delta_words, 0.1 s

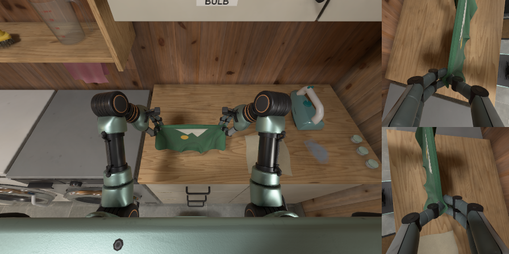R 130 545 360, -37 88 29, 12 -27 96, 0, tips 0 -9 145, 12 3 146, -12 3 145. L -129 546 360, 37 88 30, 12 27 -96, 0, tips 0 9 145, 12 -4 146, -12 -5 146. Base. Head 0 57. Camera 1619, 0 84 54, 100 0 0

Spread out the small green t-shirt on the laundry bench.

R up 12 near 7 tipaway 1 cw 1 tipleft 2t500531479i500476485m500476486 L up 12 near 8 tipaway 2 ccw 1 tipright 1t500468479i500525485m500526485 B500500500 E500499
